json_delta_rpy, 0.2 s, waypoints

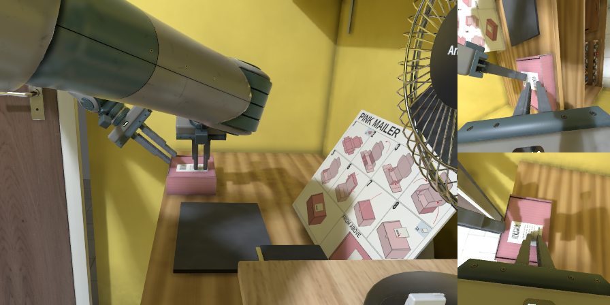R 784 145 69, 35 33 -88, 70 -71 1, 15. L 733 218 87, 54 -55 -64, -45 46 -77, 14. Base. Camera 63 -541 416, 74 60 -30, 64 -77 5

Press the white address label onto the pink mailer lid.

{"right": {"position": {"x": -0.3, "y": -0.7, "z": -6.9}, "rotation": {"roll": 0.0, "pitch": 0.5, "yaw": 0.0}}, "left": {"position": {"x": -9.5, "y": 9.5, "z": 39.7}, "rotation": {"roll": -0.1, "pitch": 0.1, "yaw": 0.0}}, "base": {"forward": -0.1, "left": -0.1, "turn_left": 0.0}}
